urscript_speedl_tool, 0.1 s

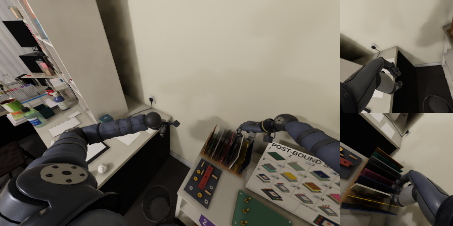R 430 530 413, 17 98 6, -66 7 75, 13, tips 15 32 125, 24 61 125, 6 61 125, -10 40 66, -22 39 59. L -45 534 449, 0 100 -4, -12 -4 -99, 15, tips 15 -32 124, 24 -62 125, 7 -62 125, -10 -40 66, -21 -39 60. Base. Camera 739, 0 64 77, 100 0 0

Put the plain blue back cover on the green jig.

speedl(in_tool([0.065, 0.022, -0.042, -0.21, 0.27, -0.38]), a=5) # right
rq_move(220) # right
set_thumb([0.000, 0.000, 0.000]) # right
set_index([0.000, 0.000, 0.000]) # right
set_middle([0.000, 0.000, 0.000]) # right
set_ring([0.000, 0.000, 0.000]) # right
set_little([0.000, 0.000, 0.000]) # right
speedl(in_tool([0.000, 0.000, 0.000, 0.00, 0.00, 0.00]), a=5) # left
rq_move(214) # left
set_thumb([0.000, 0.000, 0.000]) # left
set_index([0.000, 0.000, 0.000]) # left
set_middle([0.000, 0.000, 0.000]) # left
set_ring([0.000, 0.000, 0.000]) # left
set_little([0.000, 0.000, 0.000]) # left
set_base([0.000, 0.000, 0.00])
